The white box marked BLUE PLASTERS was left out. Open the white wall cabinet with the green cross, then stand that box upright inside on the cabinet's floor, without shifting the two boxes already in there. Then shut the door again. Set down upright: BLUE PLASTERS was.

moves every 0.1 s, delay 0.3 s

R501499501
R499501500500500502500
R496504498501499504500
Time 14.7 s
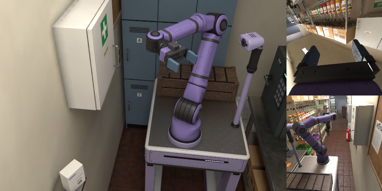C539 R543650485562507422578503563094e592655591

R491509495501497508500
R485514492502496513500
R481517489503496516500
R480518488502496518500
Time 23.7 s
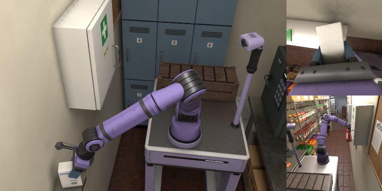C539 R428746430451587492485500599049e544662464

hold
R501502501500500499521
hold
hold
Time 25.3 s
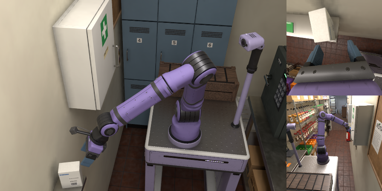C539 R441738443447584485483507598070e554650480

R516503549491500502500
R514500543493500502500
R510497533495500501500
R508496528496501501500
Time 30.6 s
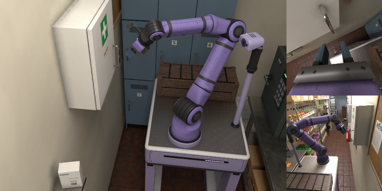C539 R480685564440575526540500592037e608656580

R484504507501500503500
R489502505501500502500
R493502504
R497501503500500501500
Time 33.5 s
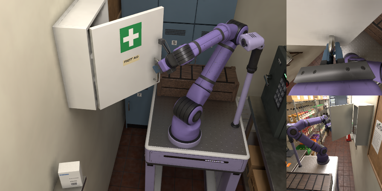C539 R517689533447569549568500573010e617663584

R515501451500507499500
R511501449500506499500
R508500449500506499500e476478457
R503500450500506499500e472480455
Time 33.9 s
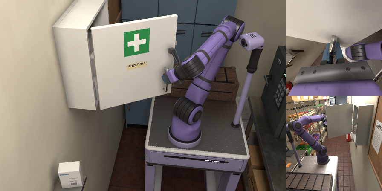C539 R526689513453569555576500565010e608654574

R500500450500506499500
R497500456499505499500
R496500464499504499500
R495500472500503499500
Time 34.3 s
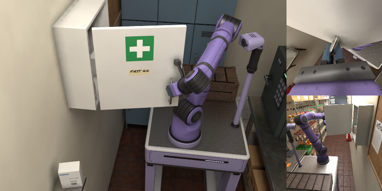C539 R529689490459569560583501556010e598644556

R495500478500503499500
R497500485
R498500491
R499500497
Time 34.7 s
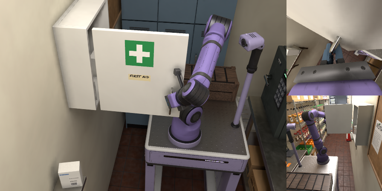C539 R527689475463569563586501550010e583638541

R500500500500500499500
hold
hold
hold
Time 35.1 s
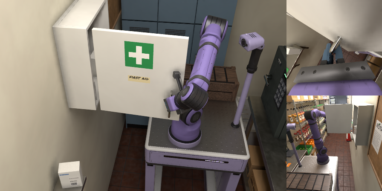C539 R526689471464569563587501549010e577637537

Re506501498
Re513502496
Re516503494
R501500501e517503493
Re518504492
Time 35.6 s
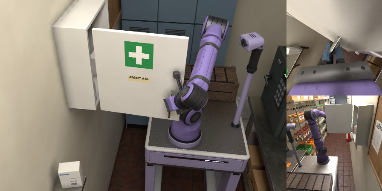C539 R526689471464569563587501549010e580638536

Re520505491
Re522506490
Re524507488
R501501501e527508486
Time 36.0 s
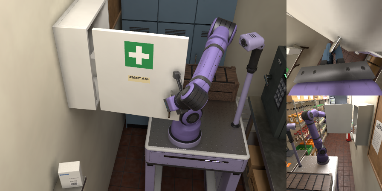C539 R526689471464569563587501549010e586639534

Re528510484
Re529512482
R501501501500500499500e530514480
Re529515478
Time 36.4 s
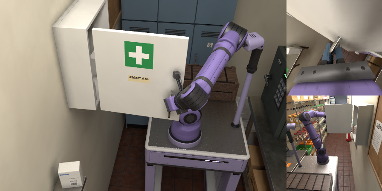C539 R526689471464569563587501549010e596642529

Re528517476
R500501501e528518475
Re527520473
Re526522472
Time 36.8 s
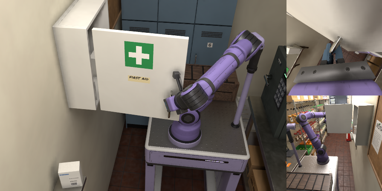C539 R526688471464569562587501549010e610648521

Re524523471
Re522524470
Re520526468
R500502502e518527468
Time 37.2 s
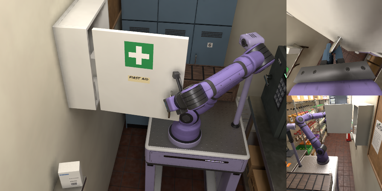C539 R526688471464570562587501549010e621656509

Re516528467
Re514529467
Re511530466
Re509531466
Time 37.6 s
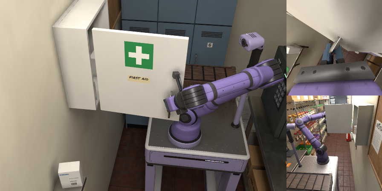C539 R526688471464570562587501549010e630667497

Re506532466
Re504532466
Re501532466
Re498533466
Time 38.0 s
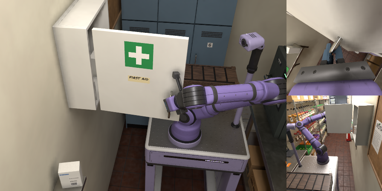C539 R526688471464570562587501549010e635680483

Re496533466
R499502502e494530470
Re495527474
hold
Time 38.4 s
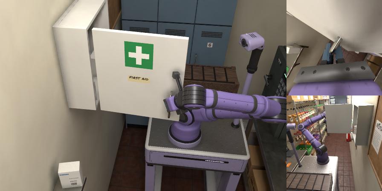C539 R526688471464570562587501549010e636693469

R500502504
hold
hold
R499502503501501499512
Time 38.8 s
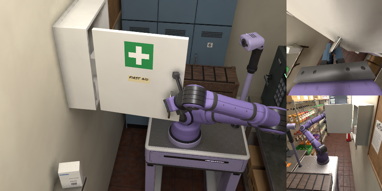C539 R526688470464570562587501549010e634700461

hold
hold
hold
R502499500
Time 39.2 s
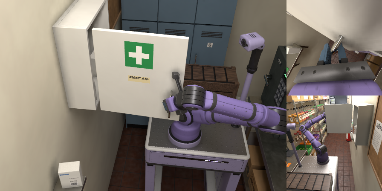C539 R526689471465570562587500549022e634700461

R505498494
R508497487
R512498476499499500500
R514502467497500499500
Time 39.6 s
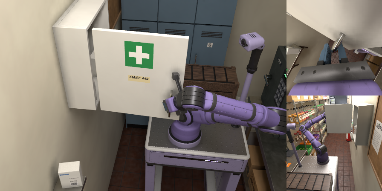C539 R526689470465570563587500549022e634700461

R510515461493500496500
R502528460489499494500e496491502
R495536460487498493500e494487503
R491538463486497493514
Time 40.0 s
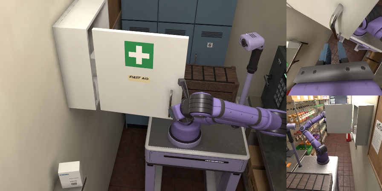C539 R532690458466572560587500549022e635703460

R486540466486496493500
R481540469487494493528
R474540472489491494500
R469537476491488495520e481494488
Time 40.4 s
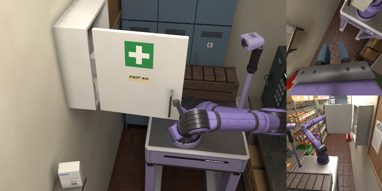C539 R529706440472585545585501552036e632700459

R464533482493486496500e477492488
R459530487495483497500e474489489
R456524492497482500500
R456519496498481502500
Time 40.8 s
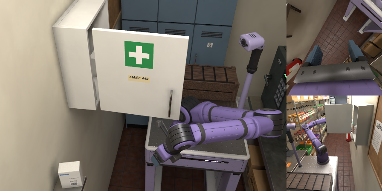C539 R518723428474592528577502564076e625698455

R457514500500481503500
R457510503501482505500
R458507505501482507500e479491495
R460504506501482507500e480490497
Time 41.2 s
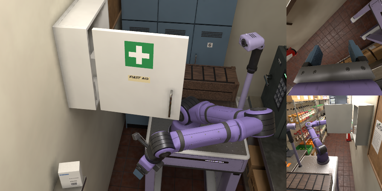C539 R499733424468593518557503582076e614693450

R460502508501483508500
R461499509501484509500
R462497510501484511500
R464495510501484511500
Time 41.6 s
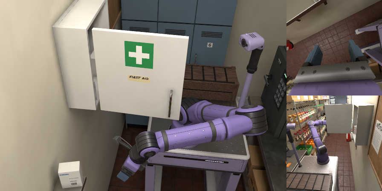C539 R481737425456589510532505594076e604688448

R465493510502485512500
R466490511502486513500
R468489511503487513500
R471488511503488512500
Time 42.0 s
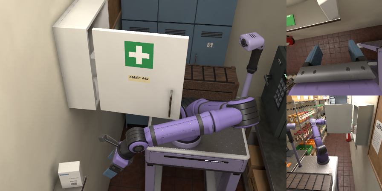C539 R465735429442581499508506599076e595680450

R479491508503492510500
R487494506502495507500
R495496503
hold
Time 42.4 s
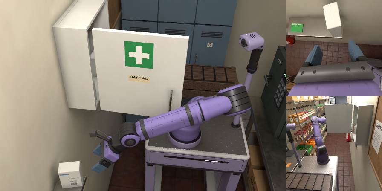C539 R451731432429570491489502599076e586670456

hold
hold
hold
hold
R501499502
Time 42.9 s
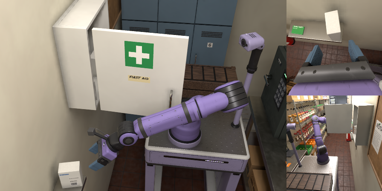C539 R449730433427567490486500599076e584668459

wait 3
R495502500
R489507500500500500497
R481513500
R476518499
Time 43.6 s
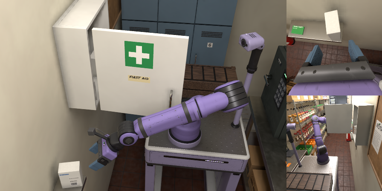C539 R449731433427567490486500599076e584668459

R475519498
R477517498
R481515499e477507491
R485512500499500500496e488518481
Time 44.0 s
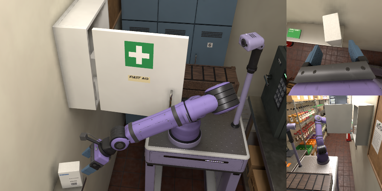C539 R440738432427567490486499599076e574668456

R490508500e497522479
R495504500500500500496e500518483
R497501500e502515487
R498501500500500500496e502512490
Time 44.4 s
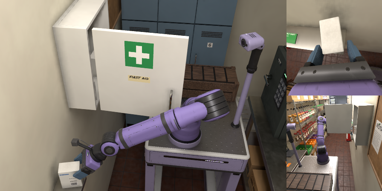C539 R432744431427567490486500599069e565672451

Re501507494
R501499501500500500496
hold
R501499501500500500496
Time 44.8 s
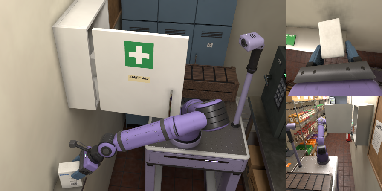C539 R430745431427567490486500599061e565679445

hold
R500499501500500500496
hold
R501499501500500500496
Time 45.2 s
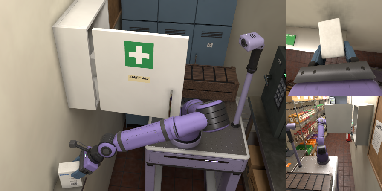C539 R430745431427567490486500599053e565680444

hold
R501499501500500500496
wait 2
R502492502
R505484502
R518476503500502501500
